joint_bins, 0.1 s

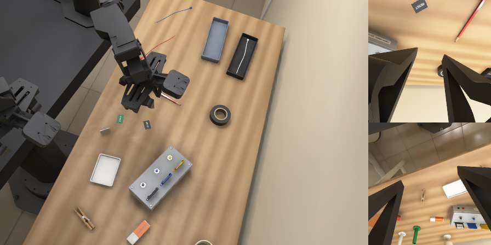R joints 61 19 65 0 98 60, 274 -80 199, -2 -4 -100, -2 100 -4, 66. L joints 44 25 71 -17 77 47, 464 162 132, 29 12 -95, -2 99 12, 31. Camera 613 -178 810, -8 42 -90, 90 43 12

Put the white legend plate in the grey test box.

128 125 133 128 126 128 255 137 135 122 112 115 139 120
